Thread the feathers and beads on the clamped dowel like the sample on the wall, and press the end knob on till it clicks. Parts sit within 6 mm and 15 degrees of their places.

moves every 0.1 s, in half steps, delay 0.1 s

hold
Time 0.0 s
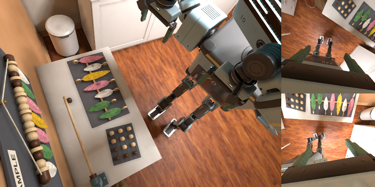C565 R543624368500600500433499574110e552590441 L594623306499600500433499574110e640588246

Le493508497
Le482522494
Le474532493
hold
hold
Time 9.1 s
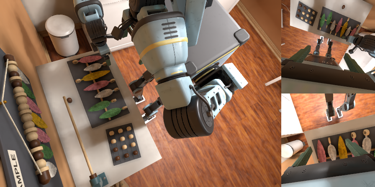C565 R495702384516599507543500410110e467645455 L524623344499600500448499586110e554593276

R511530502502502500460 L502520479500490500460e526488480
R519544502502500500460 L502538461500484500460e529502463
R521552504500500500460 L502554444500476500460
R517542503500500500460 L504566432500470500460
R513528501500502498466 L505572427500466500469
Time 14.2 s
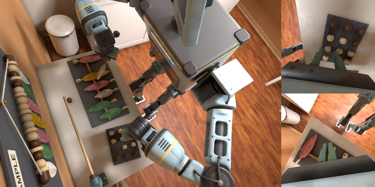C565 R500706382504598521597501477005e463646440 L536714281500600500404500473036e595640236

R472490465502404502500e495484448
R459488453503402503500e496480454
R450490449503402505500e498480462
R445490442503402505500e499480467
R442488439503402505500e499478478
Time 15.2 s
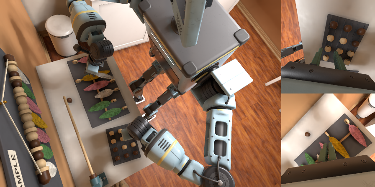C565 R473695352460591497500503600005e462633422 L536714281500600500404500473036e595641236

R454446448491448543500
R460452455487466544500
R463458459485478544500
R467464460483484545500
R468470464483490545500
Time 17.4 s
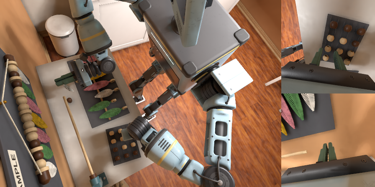C565 R450671326410509457457500590005e473610394 L536715281500600500404500473036e595641236

R514484462 L502526500
R516480458 L502528500
R513484465 L502524500
R508490478 L500516500e496500501
L498508500
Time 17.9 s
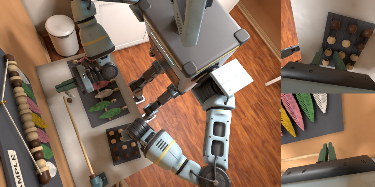C565 R454667317410509457457500590005e476609389 L536721281500600500404500473036e594644236

R500498498
hold
L500500500500500500464
hold
hold
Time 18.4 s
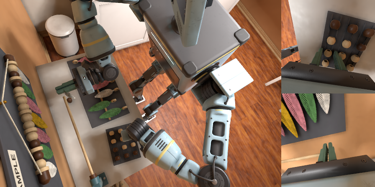C565 R454667316410509457457500590005e476608388 L536722281500600500404500473032e594643236

hold
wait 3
R502500500
R505500495
R507500492
R504500491
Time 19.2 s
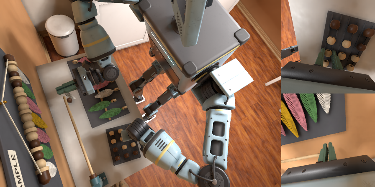C565 R455667315410509457457500590005e477608388 L536722281500600500404500473023e594643236

R504500491
R506500491
R504500491
R504500489
R504500491
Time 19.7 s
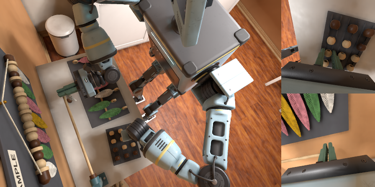C565 R456666313410509457457500590005e478609386 L536722281500600500404500473023e594643236

R504500491
R504500491
R506502491
R506500491
R504500491
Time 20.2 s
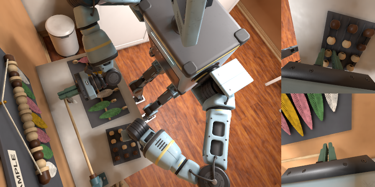C565 R457667310410509457457500590005e479610384 L536722281500600500404500473023e594643236

hold
hold
R500498498
R504498491
R509500484
R512502479
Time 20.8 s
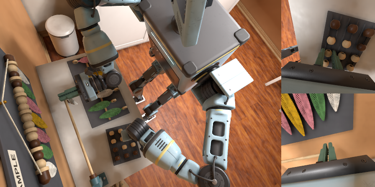C565 R458666308410509457457500590005e479610382 L536722281500600500404500473023e594643236

R511500477
R508500482
R506500489500500500512
hold
R500500498
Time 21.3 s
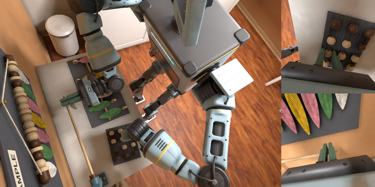C565 R460667303410509457457500590009e482611378 L536722281500600500404500473023e594643236

hold
R502500502
R512500508
R524500515
R536502533504500491500
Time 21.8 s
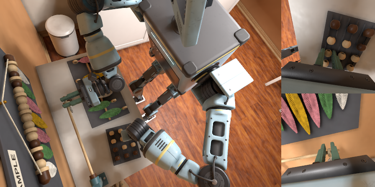C565 R461667304410509457457500590017e482611378 L536722281500600500404500473023e594643236

R538504553510502479509
R522506573514504468500
R506512585516508458500
R499518590513518454500
R497520593509528455500
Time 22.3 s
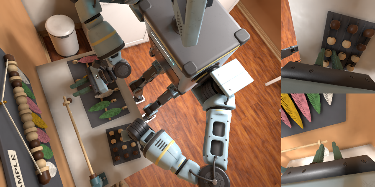C565 R468668319414532462460501592026e477606390 L536722281500600500404500473023e594643236

R497524591505538456500
R497526591501546459500 L500498500
R496528589500554463500 L500486500
R496528587499558465500 L498470500
R498528584497558466500 L493446506498500502500
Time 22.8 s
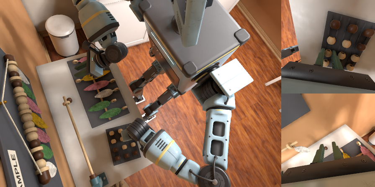C565 R468675344425566493498508600026e469608407 L536721281500600500404500473023e594643236

R501528582495558466500e483520557 L481430514499498506500
R505528583495562466500 L454430532495496513500
R511530579493566469500 L429444550492494518500
R518534576490576471500 L416452559490494521500e415476524
R528534566485584477500 L414454559490494522500e413474533
